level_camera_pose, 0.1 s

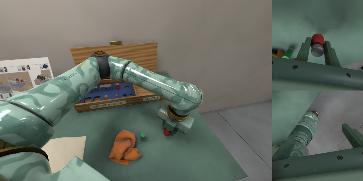R 352 239 -10, 0 100 0, 90 0 -43, 110. L 138 413 194, -1 100 0, 77 0 -63, 31. Base. Head 26 43. Camera 1346, 0 68 73, 100 0 0
R588560248500600500590500457110 L535603299499600500577500437031 B500500500 E500500

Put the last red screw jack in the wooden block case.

L532595304499600500581501441000 E499500
